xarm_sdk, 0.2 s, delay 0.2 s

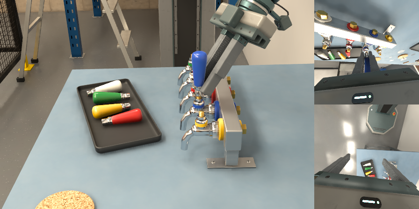R 478 -211 361, 0 0 -100, 0 100 0, 128. L 849 74 116, 38 -51 -77, 81 58 2, 18. Camera 1564 73 471, -87 -11 -48, -11 99 -4
right.set_servo_cartesian([477.6, -211.3, 360.5, 179.9, -0.1, 179.9])
right.set_gripper_position(850)
left.set_servo_cartesian([849.3, 73.7, 115.8, 178.8, 39.5, 124.7])
left.set_gripper_position(120)

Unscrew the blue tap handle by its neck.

right.set_servo_cartesian([478.1, -211.6, 360.2, 180.0, -0.1, 180.0])
left.set_servo_cartesian([843.8, 66.7, 116.5, 179.5, 40.5, 163.7])
left.set_gripper_position(47)
